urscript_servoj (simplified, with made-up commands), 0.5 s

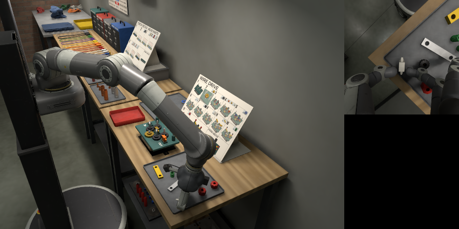R joints 61 75 -1 48 -24 78 -129, 377 -610 36, -12 13 -98, 69 72 1, 19, tips 0 -23 158, 30 122 160, 0 20 160, -30 124 157. Torso joints 867. Base. Camera -6 -1231 863, 40 75 -52, 89 -47 1
servoj([1.0653, 1.3152, -0.0214, 0.8398, -0.4113, 1.3689, -2.2540])
rq_move(222)
set_thumb([0.000, -0.023, 0.158])
set_index([0.030, 0.122, 0.160])
set_middle([0.000, 0.020, 0.160])
set_ring([-0.030, 0.124, 0.157])
set_torso([0.867])
set_base([0.000, 0.000, 0.0000])

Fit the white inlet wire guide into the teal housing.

servoj([1.0658, 1.3126, -0.0207, 0.8429, -0.4101, 1.3657, -2.2531])
rq_move(241)
set_thumb([0.000, -0.018, 0.158])
set_index([0.030, 0.125, 0.157])
set_middle([0.000, 0.014, 0.160])
set_ring([-0.030, 0.125, 0.157])
set_base([0.000, 0.000, 0.0002])
